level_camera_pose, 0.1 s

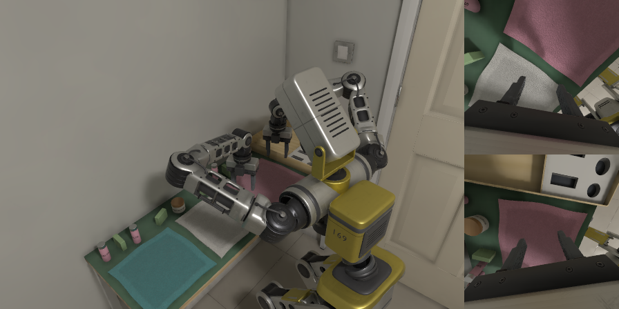R 143 777 1145, 0 100 0, 94 0 -33, 63. L -4 799 974, 0 100 -1, 94 0 -34, 63. Base. Camera 886, -3 56 83, 100 6 0
R536694536500600500594500467063 L499700493500600499594500466063 B500500500

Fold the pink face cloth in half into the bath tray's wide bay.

R537699537500600500589500455059 L502703498500600499589500454059
